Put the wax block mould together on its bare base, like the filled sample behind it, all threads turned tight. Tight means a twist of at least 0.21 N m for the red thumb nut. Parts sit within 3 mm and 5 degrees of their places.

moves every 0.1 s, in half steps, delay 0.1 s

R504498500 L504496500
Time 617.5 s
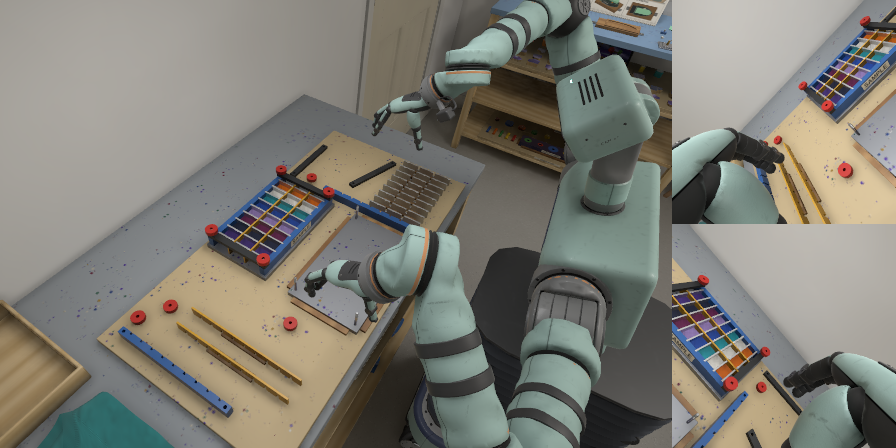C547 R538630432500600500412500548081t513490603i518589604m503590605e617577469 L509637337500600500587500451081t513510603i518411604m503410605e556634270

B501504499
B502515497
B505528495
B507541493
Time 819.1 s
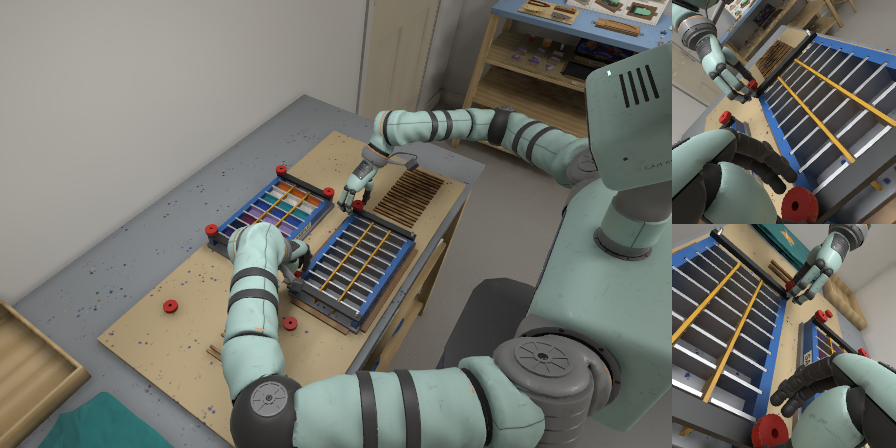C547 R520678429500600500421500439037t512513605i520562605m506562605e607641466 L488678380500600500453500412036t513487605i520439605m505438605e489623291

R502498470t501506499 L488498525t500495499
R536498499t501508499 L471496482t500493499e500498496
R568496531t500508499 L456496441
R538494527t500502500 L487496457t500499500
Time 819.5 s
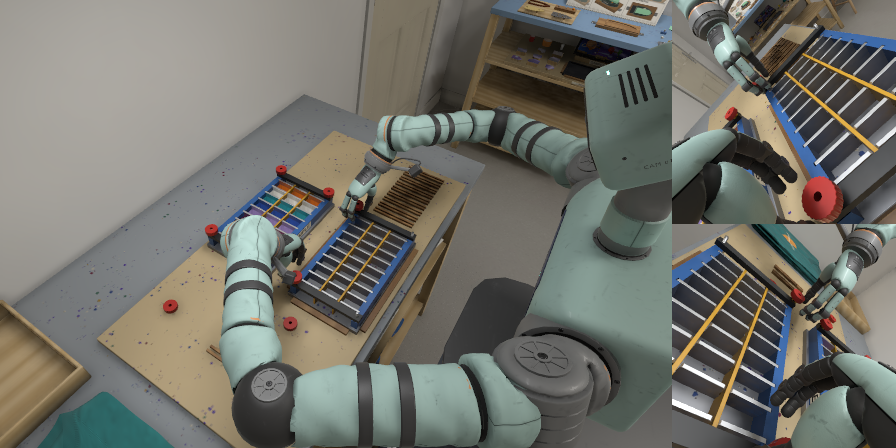C547 R527678429500600500421500439031t513518604i520562605m506562605e614641468 L481678378500600501453501412031t513482604i520439605m505438605e489623289

R489496513t500499500 L525496490t500501500
R471498516m499498500 L534500498
R478498525 L537500489i503502500
R486496527m498495499 L535498482i503506500
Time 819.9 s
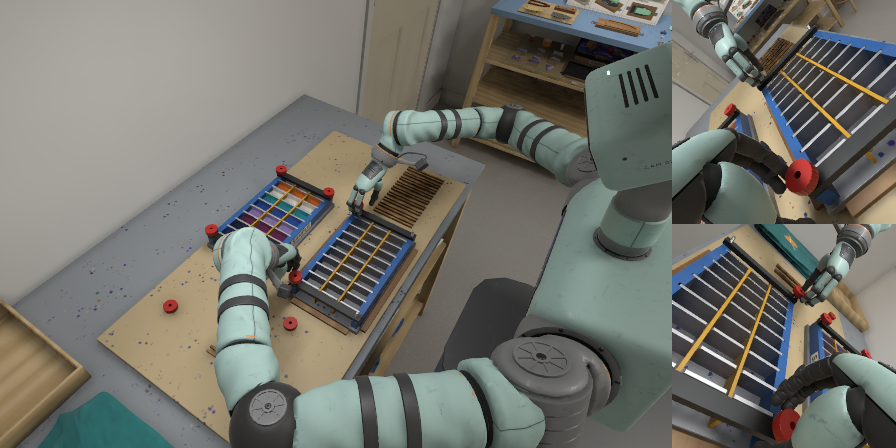C547 R524678432500600500421500438034t513518604i520562605m506566606e611641467 L485678377500600501453501412035t513482604i518433605m505438605e489622286

R488496527m499493499 L531496480i502508500
R494498534i499494499m499494499 L524498470i500507500m501505500
R498498532i498492499m500499500 L520498471i499501500m501508500
R474498492i498489499m500501500 L523498520i499499500m501510499
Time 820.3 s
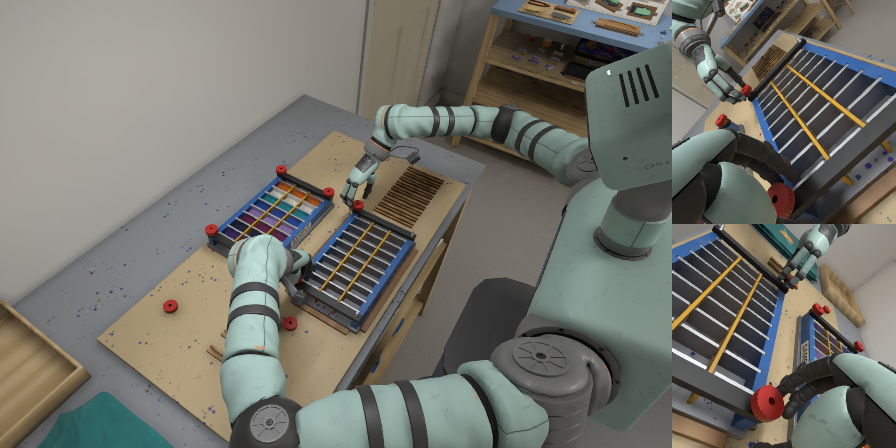C547 R521678438500600500421500438034t513518604i521569606m505560605e610641467 L490678372500600501453501412034t513483604i521441606m505431606e490621280

R451496450i499490499m501502500 L525498566m500509498
R475498458i500497500 L505498548i500499500m500503499
R515498483i500502500 L481498511m500499500
R533496480 L472496502m500497501e499500510
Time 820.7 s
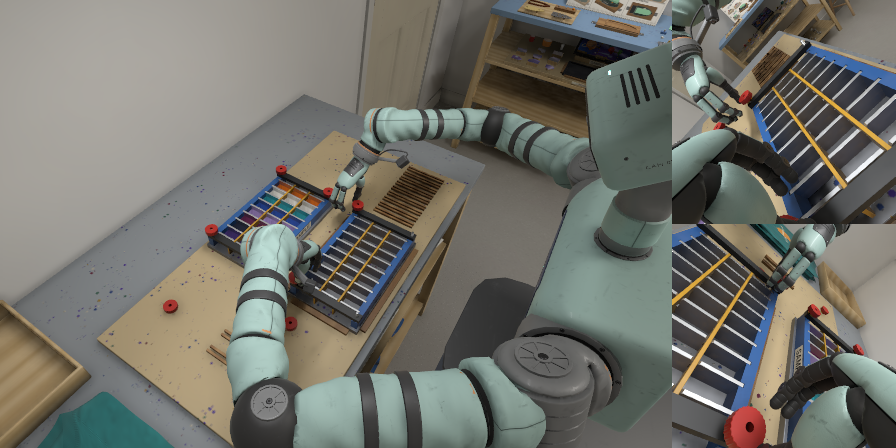C547 R516678432500600500421500439031t511517604i520559605m506561605e605641465 L492678380500600500453500412030t517483604i520439606m506441605e489622289

R528496470t504500501 L469496512t494500501
R513498463t507503501 L474496526t491497500m500499500
R506498468t507507500 L480498527t491493500
R536498501t505509500 L467498484t494490499
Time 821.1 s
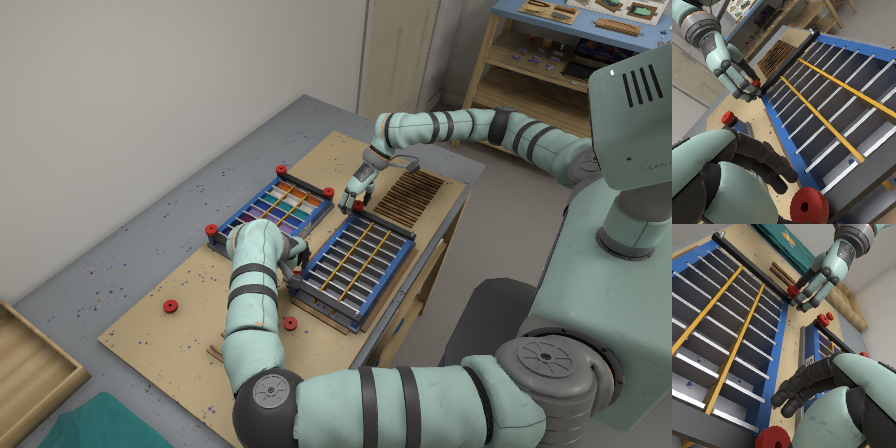C547 R520678426500600501421500439038t513511605i519561605m506561605e606641465 L487678383500600500453500412038t512489605i520439606m506439605e489623294

R568498531t501506499 L456496441t500495499
R538494527t499501500 L489494455t503499500
R489494513t498499500 L527496490t503501500
R473498516t498498500 L534500498
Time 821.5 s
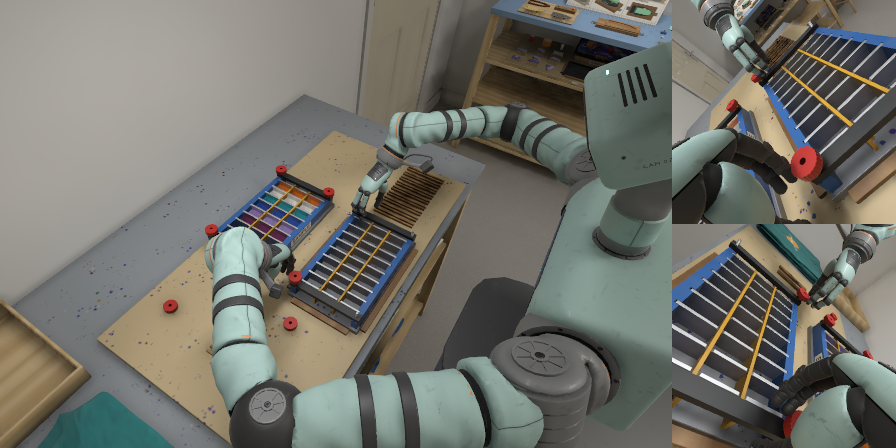C547 R526678430500600500421500438032t514518605i519561605m507564605e613640468 L482678377500600501453501412032t512482604i518436606m506439605e489623288

R478498525m498497500 L535500488t501501500i501503499
R484496527m498494500 L533498482i501506499
R486496527i500498500m498493499 L531498480i501508499
R494498534m499494499 L524498470i501507499
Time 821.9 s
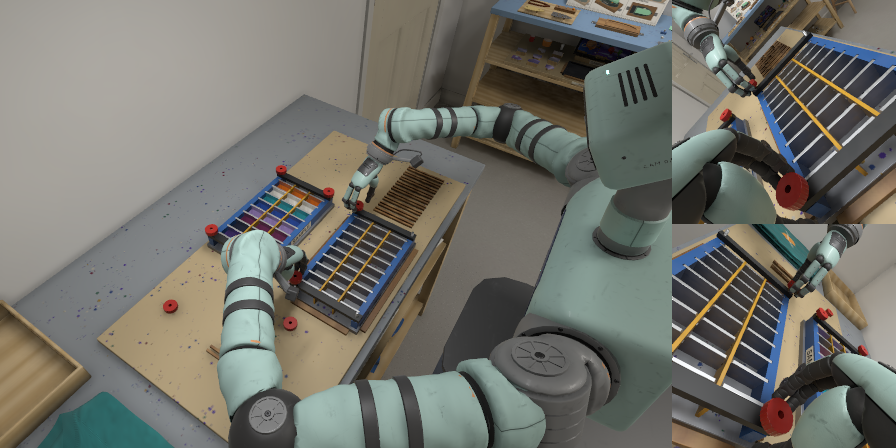C547 R522678434500600500421500438035t513517604i521567605m505563606e610640467 L488678375500600501453501412035t513483604i520436605m505433606e490622284

R498498532i499493500m500499499 L518498471i501502500m500507499
R474498492i499490500m501502500 L523498518i500499500m500510498e494494522
R451498450i499490499 L527498566m499509498
R475498458i500497499 L504498550m500502499
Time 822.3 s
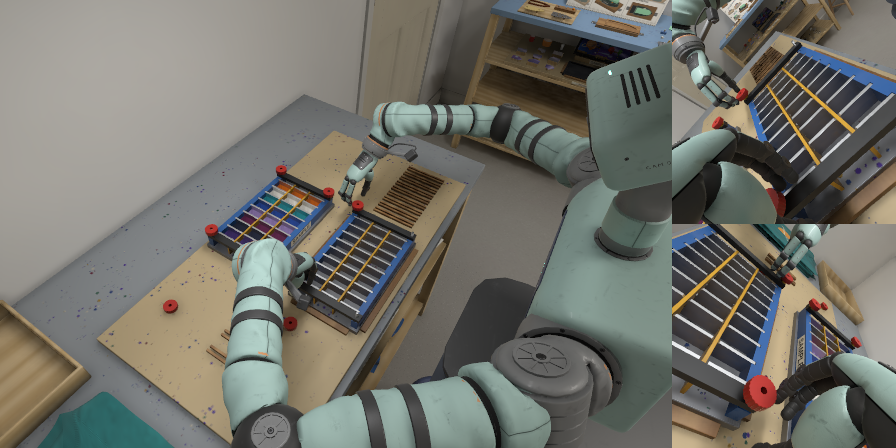C547 R518678435500600500421500439031t513517604i520561606m505561605e604641465 L493678376500600501453501412031t513483604i520440605m506439605e489621287

R515496483i500502500 L479498511m500498500
R533496480 L470496500
R530496470 L469496510t493500500m500498501
R513498463t506503500 L476498524t491497500
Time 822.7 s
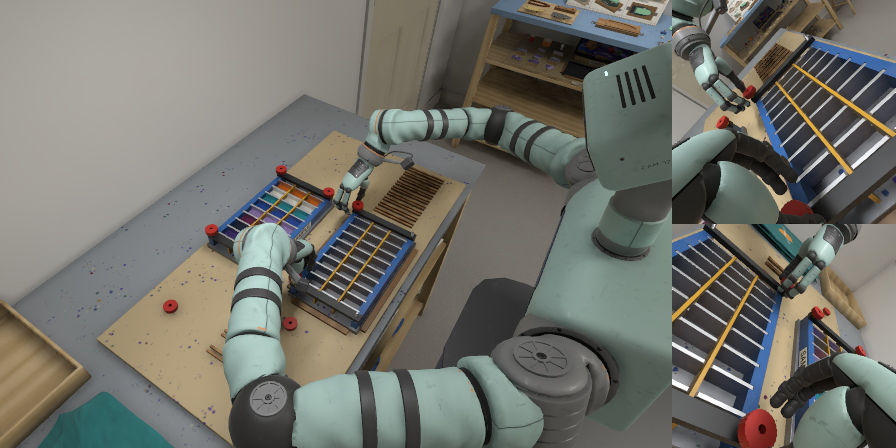C547 R520678429499600501421500439037t508511604i520561605m505562605e607641466 L488678381500600500453500412038t518489605i520439605m505439605e489622290

R504498468t507507500 L480498527t491493499
R536498501t505509500 L467498486t494491499
R568498533 L456498441t499495499
R538496527500500500500t499501500 L487496455t502499500
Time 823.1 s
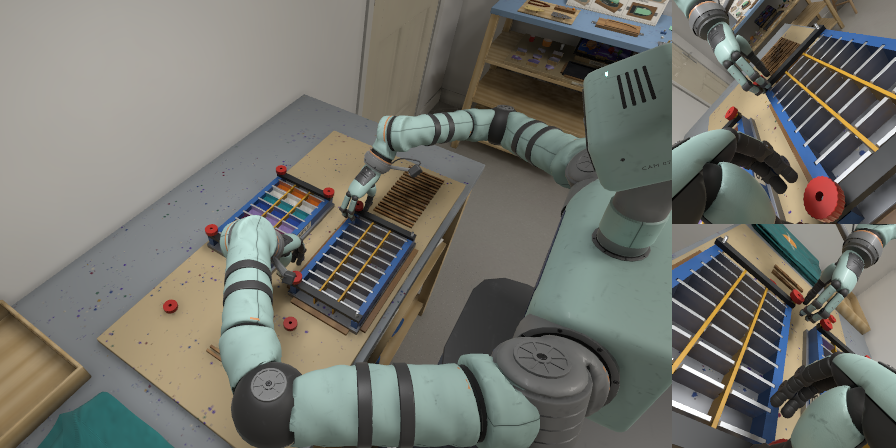C547 R525678428500600500421500439031t515518605i520561605m505562605e614640468 L482678380500600500453500412032t509482604i520439605m505438605e489624289

R489494513t498499500 L525494490t503501500
R473498516t498498500 L536498499i501499501
R478498525m498496499 L537500489t502501500
R484496527t499499500m498494499 L533498482i502505500
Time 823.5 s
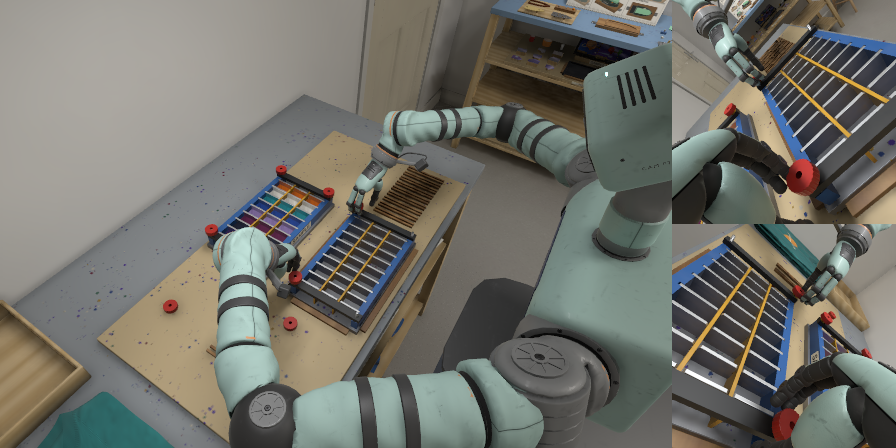C547 R524678432500600500421500438035t513517605i520563606m506566606e611640467 L486678376500600501453501412036t512483604i519432606m505437606e489623286

R486496527m499493499 L531498480i501508499e503490486
R496496534m500494499 L526498470i500507499m501505499
R498496534i499493499m500499500 L520498471i500502499m501508498
R472498492i499490499m500502500 L523500518i500499500m500510498
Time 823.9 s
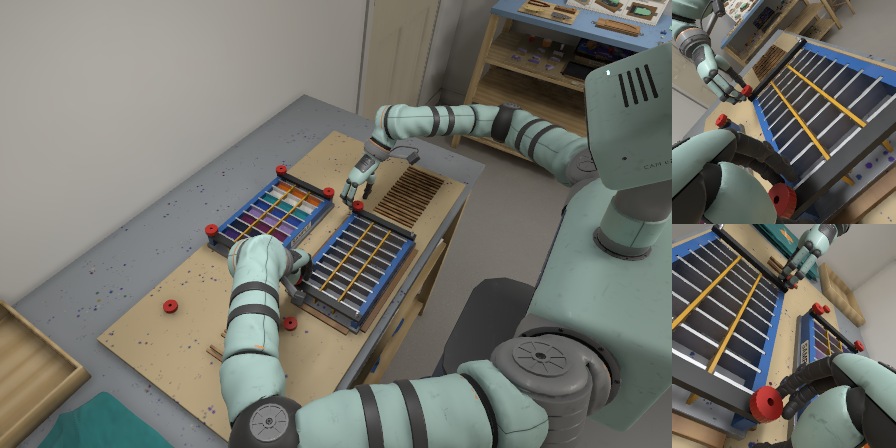C547 R522678438500600500421500439034t513517605i520569606m505559605e610640467 L490678372500600501453501412034t513483604i520440605m506432606e490620280

R452498448i499490499 L525498566m499509498
R475498458i500497500 L506498551m499502499
R515498481i500501500 L481498511m500498500
R533496480i501503500 L470494502m500497501
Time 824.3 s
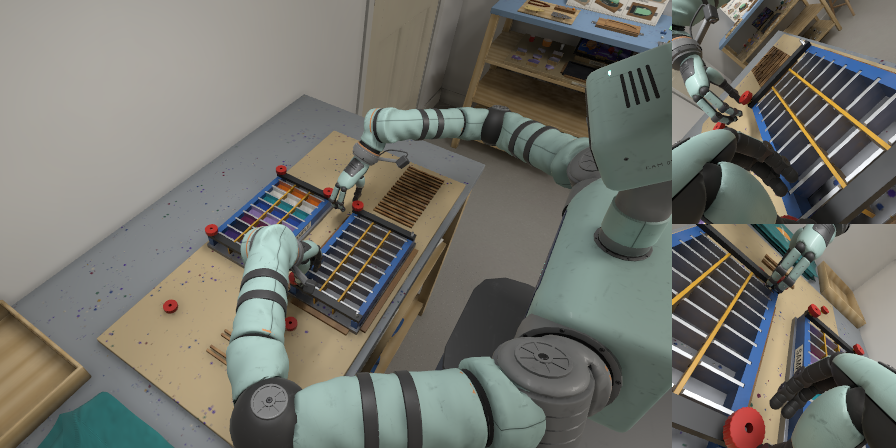C547 R517678432500600500421500439031t509517604i520559605m505562605e604640465 L492678380501600500453500412031t518483604i520439605m505441604e489622289

R530496472t504501500 L469496510t494500500
R513498465t507503500 L476498524t492497500
R504498468t507506499 L480498527t492493499
R536498499t505508499 L467496486t494491499
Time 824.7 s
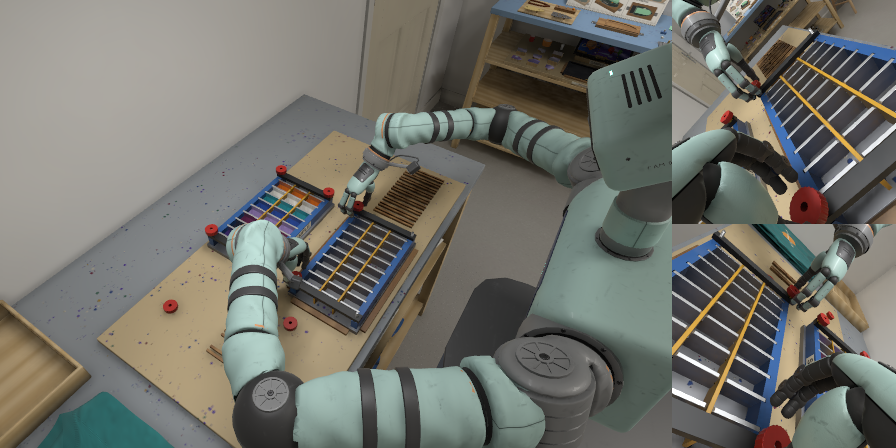C547 R520678426500600501421500439037t513512605i520561605m505562605e606641466 L487678383500600500453500412038t513489605i520439605m505439605e489624294

R568498531t501506499 L456496441t499495499
R538494529t499501500 L489494455t502499500
R489494513t498499500 L527496490
R473498516t498498501 L536498499i501500500e500490496
